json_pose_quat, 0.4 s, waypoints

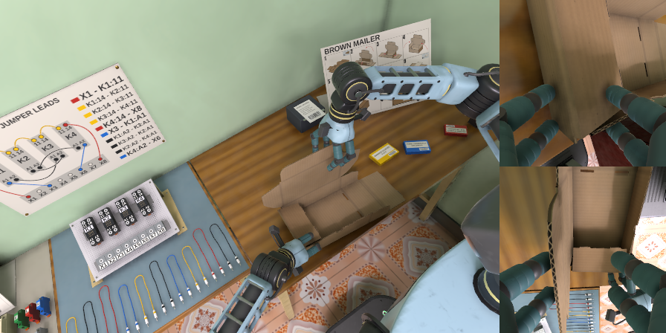R 466 -53 268, 2 21 -98, -100 7 0, 48, tips 19 -31 131, 19 32 131, -19 32 131, -19 -32 131. L 373 103 59, 25 -63 -73, -29 -77 57, 43, tips 19 28 131, 19 -32 131, -19 -31 131, -19 31 131. Base. Camera 105 281 888, 59 -18 -79, -50 -85 -18
{"right": {"position": [0.466, -0.053, 0.268], "rotation": [0.078, -0.679, 0.727, 0.071], "gripper": 0.048, "thumb": [0.019, -0.031, 0.131], "index": [0.019, 0.032, 0.131], "middle": [-0.019, 0.032, 0.131], "ring": [-0.019, -0.032, 0.131]}, "left": {"position": [0.373, 0.103, 0.059], "rotation": [0.324, 0.926, -0.097, 0.170], "gripper": 0.043, "thumb": [0.019, 0.028, 0.131], "index": [0.019, -0.032, 0.131], "middle": [-0.019, -0.031, 0.131], "ring": [-0.019, 0.031, 0.131]}, "base": [0.000, 0.000, 0.000]}

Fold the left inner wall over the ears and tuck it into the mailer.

{"right": {"position": [0.461, -0.053, 0.269], "thumb": [0.019, -0.033, 0.131], "index": [0.019, 0.033, 0.131], "middle": [-0.019, 0.033, 0.131]}, "left": {"position": [0.373, 0.103, 0.060], "rotation": [0.323, 0.924, -0.099, 0.177], "thumb": [0.019, 0.030, 0.132], "index": [0.019, -0.031, 0.131], "ring": [-0.019, 0.030, 0.131]}}
